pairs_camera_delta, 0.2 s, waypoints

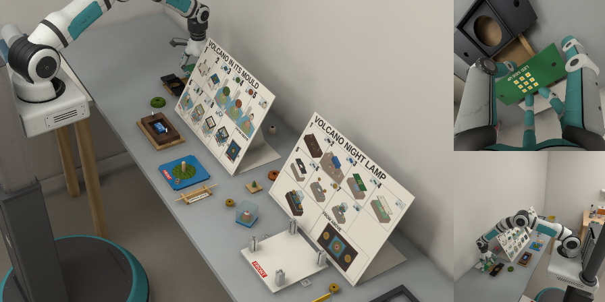R -108 -310 2393, 0 77 64, 87 -32 39, 51, tips 0 -47 147, 85 -28 147, 14 22 147, -15 22 147, -86 -27 147. Base. Camera 2196, 0 -77 -64

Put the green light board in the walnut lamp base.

position x=-26 y=-21 z=-34 rotation rx=+0.0 ry=+0.0 rz=-0.1 grip=-14 thumb thumb_x=+0 thumb_y=+13 thumb_z=-3 index index_x=-1 index_y=+1 index_z=+0 middle middle_x=+0 middle_y=-10 middle_z=-3 ring ring_x=+0 ring_y=-9 ring_z=-3 little little_x=+1 little_y=+0 little_z=+0 | base forward=+0 left=+0 turn_left=+0.0
